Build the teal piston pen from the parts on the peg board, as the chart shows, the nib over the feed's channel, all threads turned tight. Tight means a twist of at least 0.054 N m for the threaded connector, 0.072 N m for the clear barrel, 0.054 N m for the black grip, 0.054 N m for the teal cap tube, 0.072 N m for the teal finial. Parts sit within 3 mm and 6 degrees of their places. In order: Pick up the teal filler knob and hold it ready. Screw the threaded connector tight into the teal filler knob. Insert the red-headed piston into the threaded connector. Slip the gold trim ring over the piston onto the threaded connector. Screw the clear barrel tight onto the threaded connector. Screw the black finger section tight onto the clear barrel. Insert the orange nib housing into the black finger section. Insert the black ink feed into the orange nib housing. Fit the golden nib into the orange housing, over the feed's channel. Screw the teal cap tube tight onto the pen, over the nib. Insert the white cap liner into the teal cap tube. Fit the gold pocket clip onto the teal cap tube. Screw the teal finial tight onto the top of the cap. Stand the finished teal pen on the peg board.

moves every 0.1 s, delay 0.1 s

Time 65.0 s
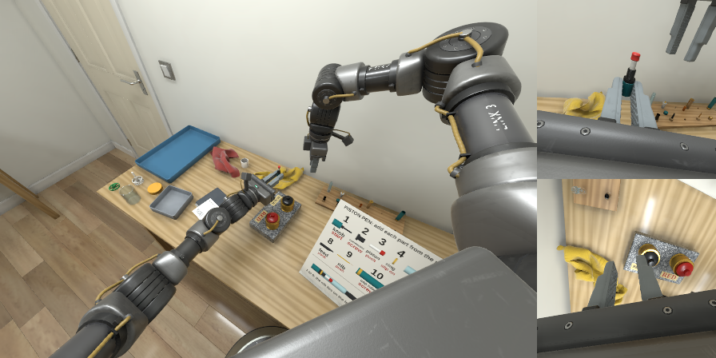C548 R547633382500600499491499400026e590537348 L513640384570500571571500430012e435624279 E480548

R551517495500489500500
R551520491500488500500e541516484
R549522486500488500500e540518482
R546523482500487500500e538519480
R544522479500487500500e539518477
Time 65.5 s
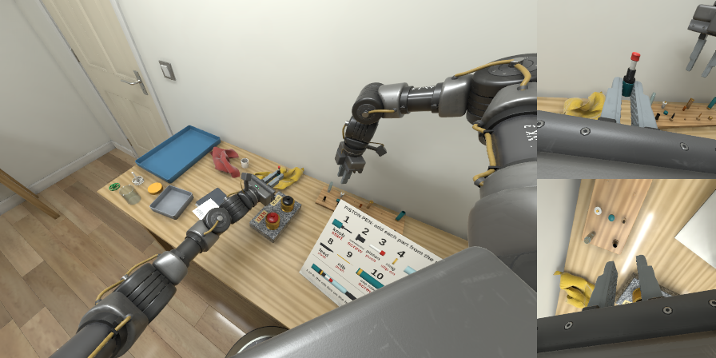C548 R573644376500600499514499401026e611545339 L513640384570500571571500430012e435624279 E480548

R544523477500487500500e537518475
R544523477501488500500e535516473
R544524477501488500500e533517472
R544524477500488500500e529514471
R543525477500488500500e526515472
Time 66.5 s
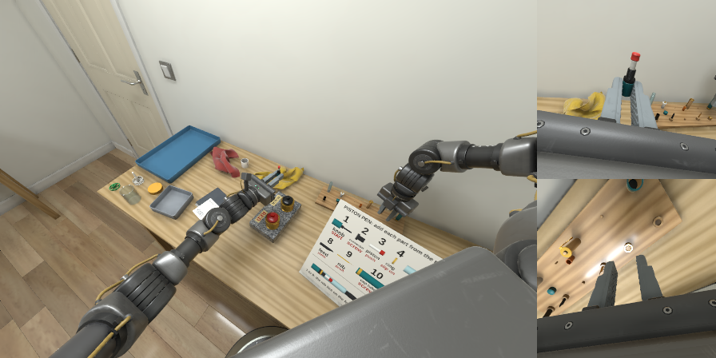C548 R612674356500600500555500417026e635562318 L512640384570500571571501430012e435624279 E480548

R500516500
hold
hold
hold
R499506500
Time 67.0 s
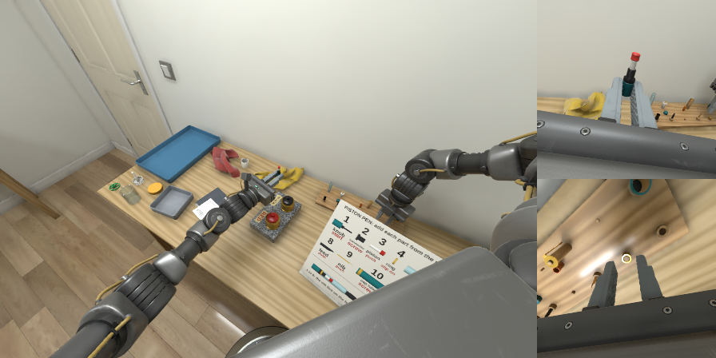C548 R612678356500600500558500418026e634564320 L513640384570500571571501430012e435624279 E480548

R499512500
R500513499
R500509499
R500505499
hold
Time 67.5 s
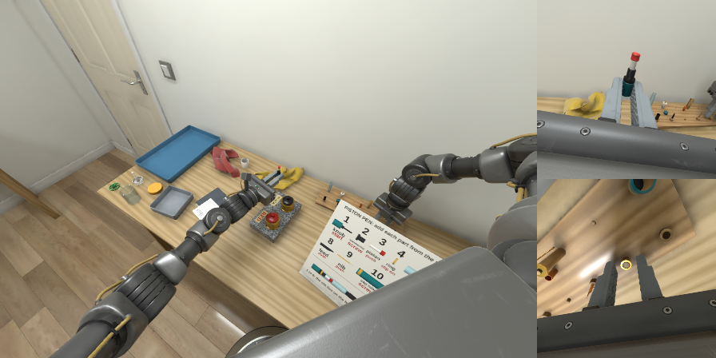C548 R612683356500600500557500418026e632566321 L513640384570500571571500430012e435624279 E480548

hold
R499499500500500500474
hold
hold
hold
hold
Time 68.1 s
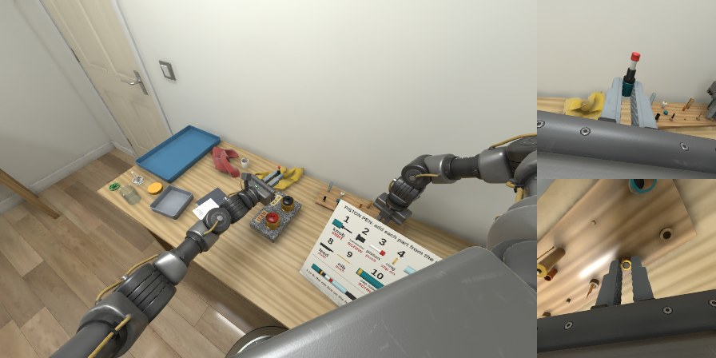C548 R612683356500600500557500418013e632566321 L513640384570500571571500430012e435624279 E480548

R500500500
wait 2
R500487500
R499472500
R496459502500498500500
R490454504500496500500
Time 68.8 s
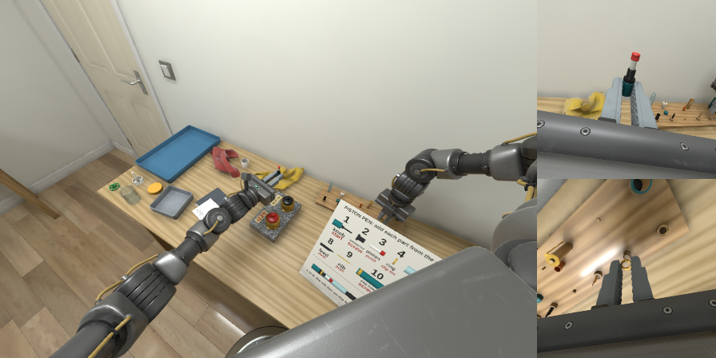C548 R611673356500600500558500419013e635562318 L513640384570500571571500430012e435624279 E480548

R477459511500491500500
R465468518499486500500
R458473523499482499500
R456475524500482499500
R456474523500482500500e473487529
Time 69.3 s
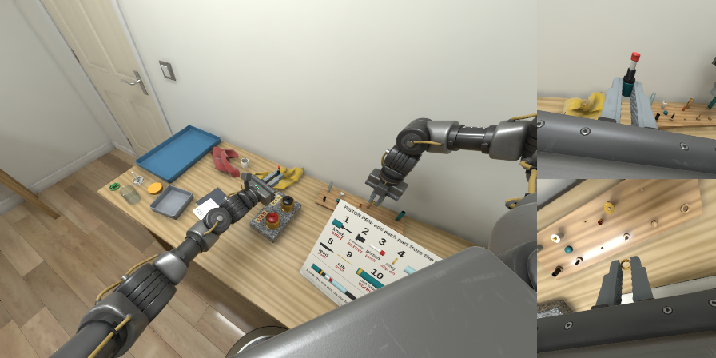C548 R596657364500600500575500434013e631557323 L513640384570500571571500430012e435624279 E480548

R457474521500483500500e471485528
R457474521500482500500
R457475521500482500500
R459477520500482500500
R459477517500482500500
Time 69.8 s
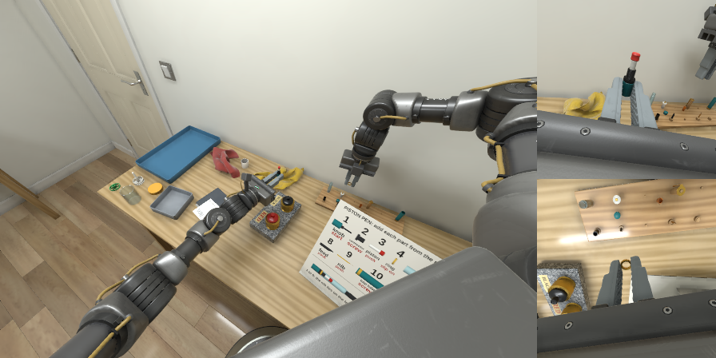C548 R571642377500600500594500465013e612549339 L513641384570500571571500430012e435624279 E480548

R458478513500484500500
R455478510500485501500e463483517
R453480506500485500500e461477515
R450481502500484500500e460479513
R449483500500483500500e459486512
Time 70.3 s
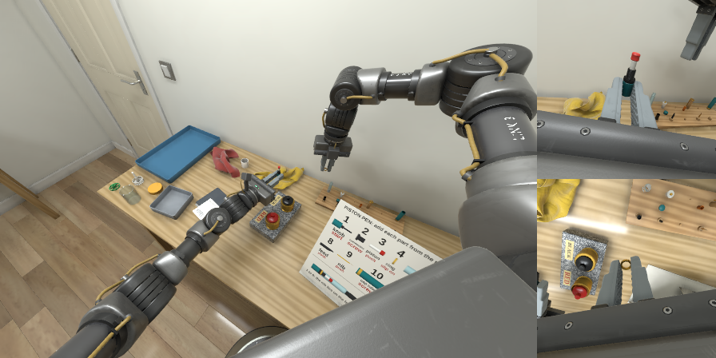C548 R547631382500600500600500494013e592539348 L513640384570500571571500430012e435624279 E480548

R450485500500484500500e459489510
R448487500500483501500e458489508
R449488499500482501500
R449489499500483500500
R455492500500485500500
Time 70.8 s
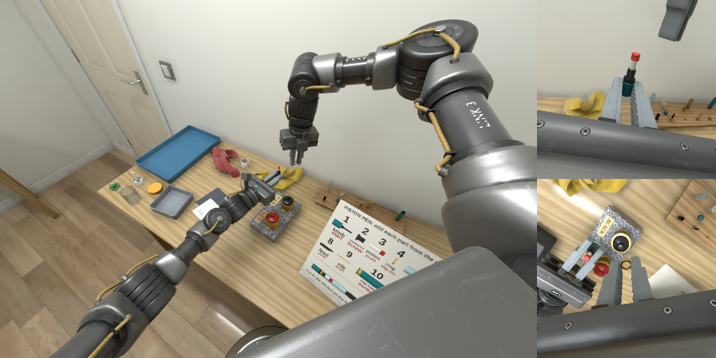C548 R520624382500600500597500525013e569534352 L513640384570500571571500430012e435624279 E480548

R469503500500487500500
R485513500500490500500
R496512500500494501500
hold
hold
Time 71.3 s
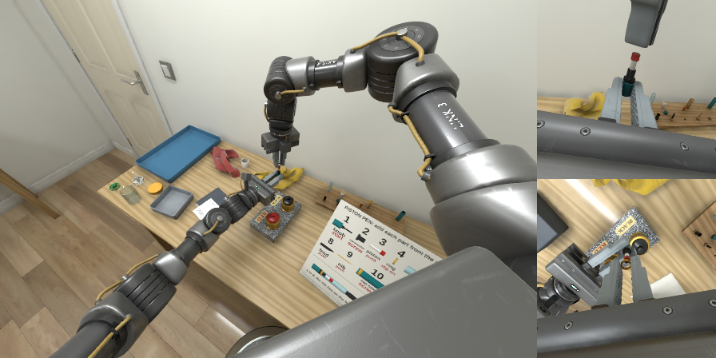C548 R511627382500600499592500540013e560536352 L513640384570500571571500430012e435624279 E480548

hold
hold
hold
R501502500500497499500
R502504500500494499500
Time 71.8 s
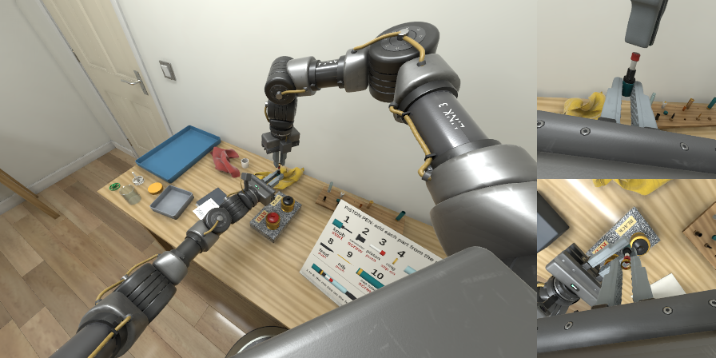C548 R511627382500600500591500541013e561536353 L513640384570500571571500430012e435624279 E480548

R501505500500493499500
R500504500501493499500
R499503499501493500500
R500503499500493500500
R501503500500493500500
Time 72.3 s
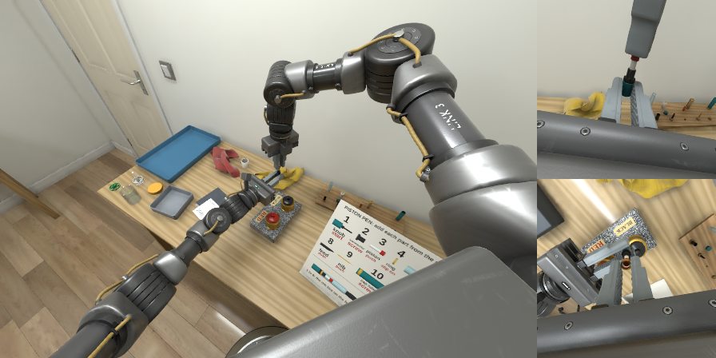C548 R511629382501600500585499553013e559537353 L513640384570500571571500430012e435624279 E480548

R500502500500494500500
R500501500500496500500
hold
hold
R500502500500498500500
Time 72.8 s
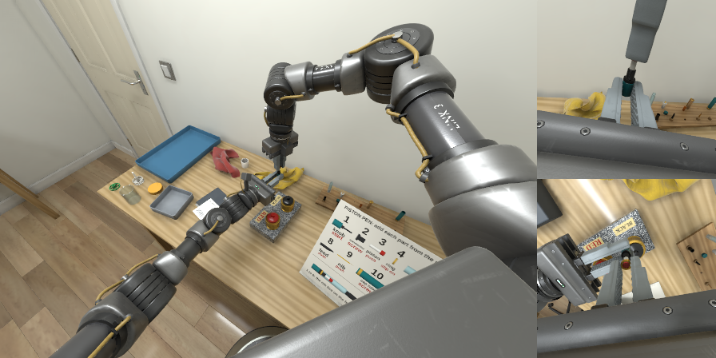C548 R511630382501600500581499559013e559537353 L513640384570500571571500430012e435624279 E480548

R500505500500496500500
R500507500500496500500
R500508500500496500500
R500507499500495500500
R500505499500495500500
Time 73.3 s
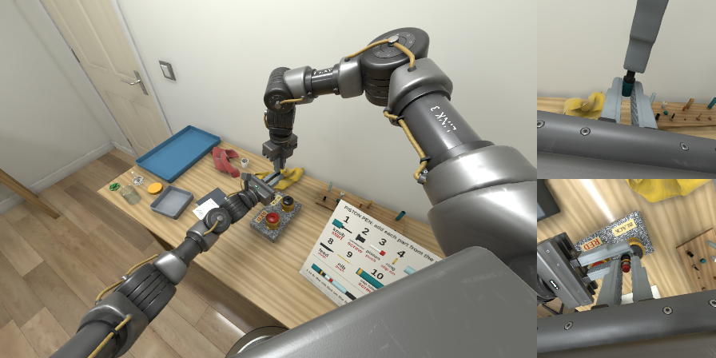C548 R511633382501600500576499565013e559538353 L513640384570500571571500430012e435624279 E480548

R500504500500495500500
R500505500500495500500
R500504500500495500500
R500503500500496500500
hold
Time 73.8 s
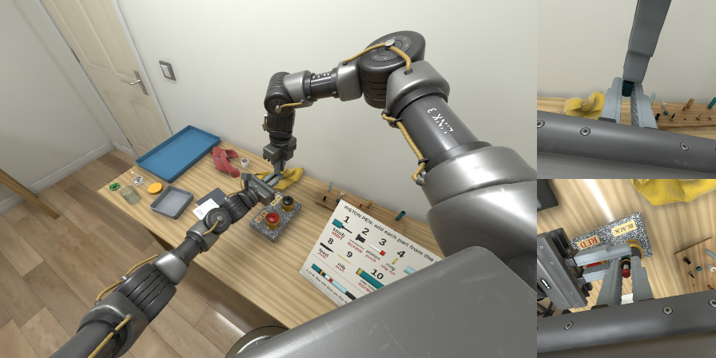C548 R511635382501600500571499571013e558539353 L513640384570500571571500430012e435624279 E480548

hold
hold
R500500500500500500510
R500500500500500500509
hold
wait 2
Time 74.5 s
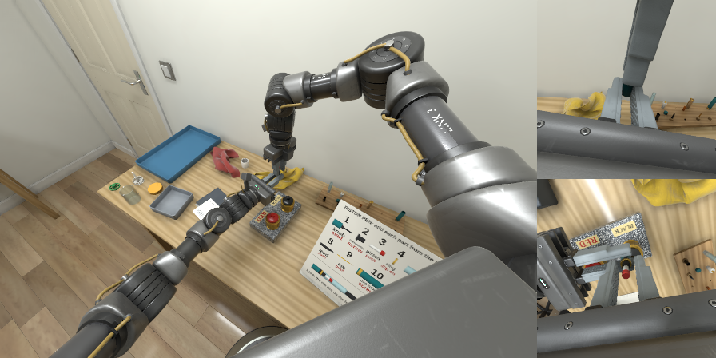C548 R511636382501600500570499571022e558540353 L513640384570500571571500430012e435624279 E480548

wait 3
R499488499
R502477500500500500504
R513476503500499500500
R526483507500497500500
R538495511500496500500
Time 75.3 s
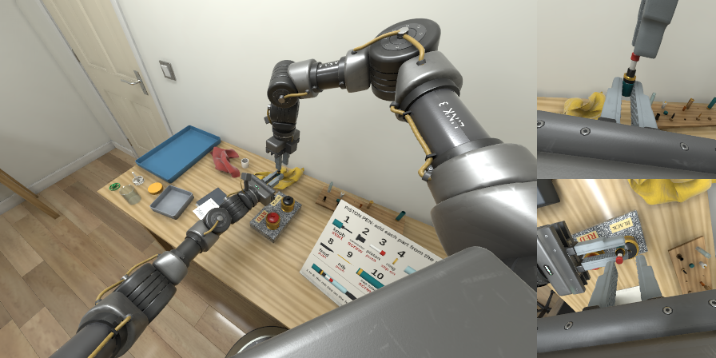C548 R517627383501600501569499573026e564534352 L513640384570500571571500430012e436624279 E480548

R546505514499496500500e531498497
R548511515499496500500e531503497
R547513514500495500500e533513498
R546518513500495500500
R545522513500496500500
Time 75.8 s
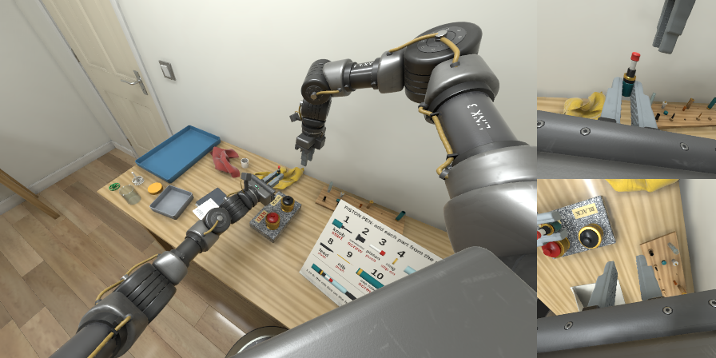C548 R539632390501600500563500578026e577536351 L513640384570500571571500430012e435624279 E480548

R541527511500496500500e522524498
R538532511500496500500
R536535510501496500500
R535536510501496500500e513527498
R531537509500496500500e507531498
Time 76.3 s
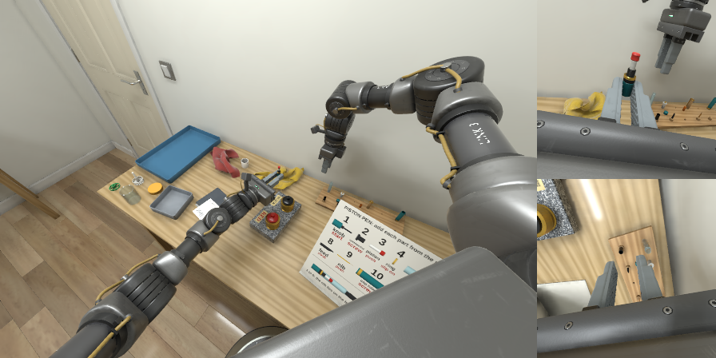C548 R562650396500600500556500583026e589551350 L513640384570500571571500430012e435624279 E480548

R527537507500496500500e502528499 Le500500500
R517533505500496500500
R507524503501497501500
R502515499
R501504500
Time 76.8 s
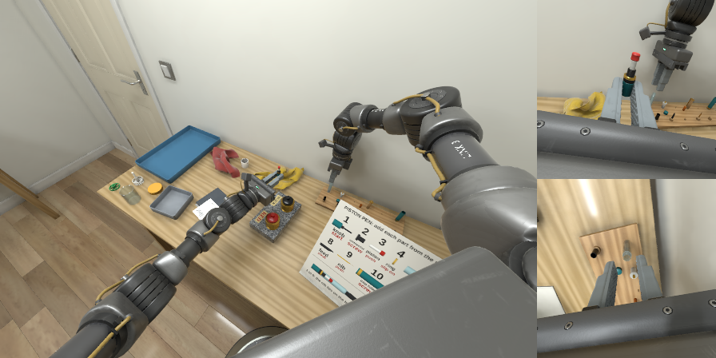C548 R570665399500600499551501586026e588561350 L513640383570500571571500430012e435624279 E480548

hold
hold
R499507499
R499515499
R500519499
